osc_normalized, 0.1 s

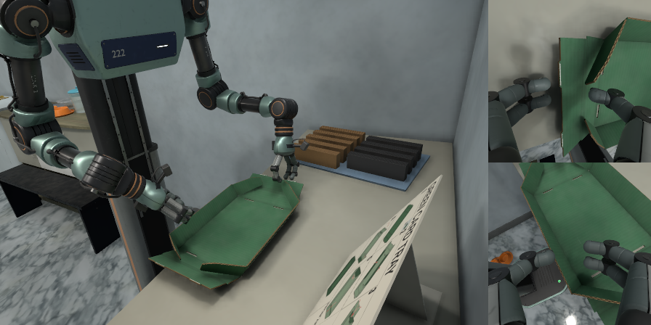R 300 -94 99, 22 66 -72, 93 -36 -4, 35, tips 0 -27 130, 12 25 131, -12 25 131. L 396 237 49, 15 -30 -94, 4 -95 31, 46, tips 0 32 130, 12 -31 131, -12 -31 130. Base. Camera 876 -508 547, -59 68 -43, 78 62 -9

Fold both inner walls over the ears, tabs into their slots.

[0.027, -0.032, 0.025, -0.006, 0.081, -0.077, 0.35, 0.000, -0.009, -0.002, 0.000, 0.012, 0.000, 0.000, 0.010, 0.000, 0.000, 0.000, 0.000, 0.000, 0.000, 0.000, 0.27, 0.000, 0.000, 0.000, 0.000, 0.000, 0.000, 0.000, 0.000, 0.000, 0.000, 0.000, 0.000]
